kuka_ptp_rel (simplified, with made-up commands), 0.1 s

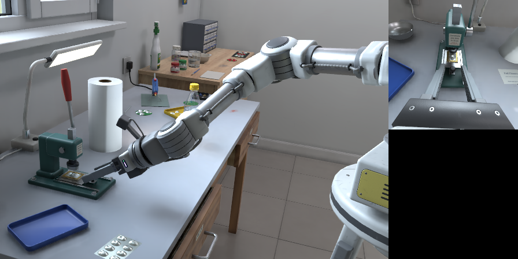R joints 12 95 64 95 16 -57 101, 622 326 40, 79 28 -55, 34 -94 0, 40. Torso joints 202. Camera -103 848 494, 59 -72 -35, -75 -65 7

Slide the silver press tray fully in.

PTP_REL {A1 1.16, A2 -1.27, A3 0.44, A4 3.65, A5 0.57, A6 -2.08, A7 0.27}
